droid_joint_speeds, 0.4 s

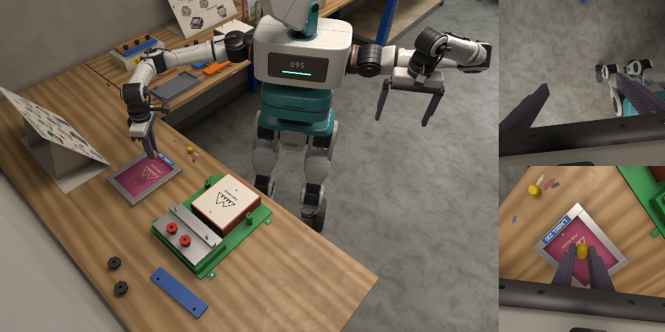R joints 70 70 -55 92 -97 106 100, 447 -455 128, 0 -1 -100, 99 16 0, 23. L joints 157 78 -117 123 123 -115 49, 279 349 289, 0 0 -100, 0 -100 0, 128. Torso joints 375. Base. Camera 1199 97 1026, -64 -17 -75, -23 97 -2

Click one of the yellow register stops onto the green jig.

[0.21, -0.51, -0.23, 0.04, -0.04, 0.03, 0.83, 1.00, 0.00, 0.00, 0.00, 0.01, 0.00, 0.00, 0.00, 0.00, 0.002, 0.000, 0.000, 0.000]
